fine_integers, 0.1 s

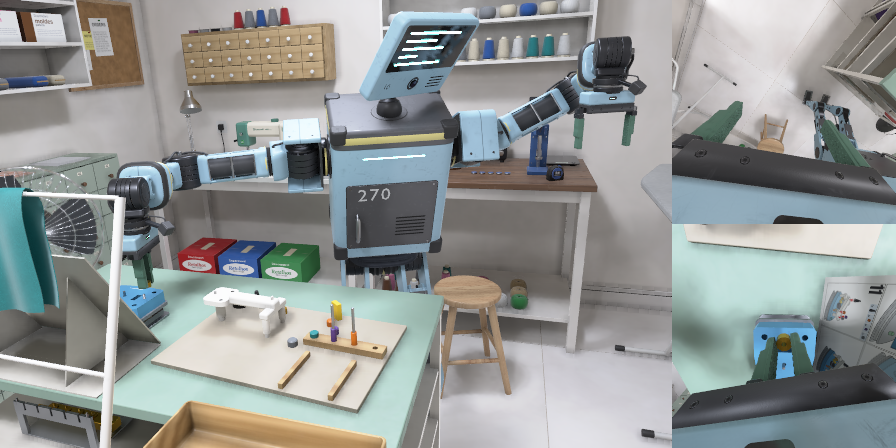R 407 -628 992, 0 0 -100, 98 -17 0, 19. L 315 485 1226, 0 0 -100, 0 -100 0, 110. Base. Camera 1521 -241 1460, -95 5 -31, 7 100 -5
40662,-62767,99246,-24041,-20152,-14,1947,31509,48457,122580,31410,35,69,11000,0,0,0

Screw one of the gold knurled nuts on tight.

40407,-64003,98146,-24015,-20310,-62,0,31520,48478,122567,31419,35,59,11000,4,0,-1
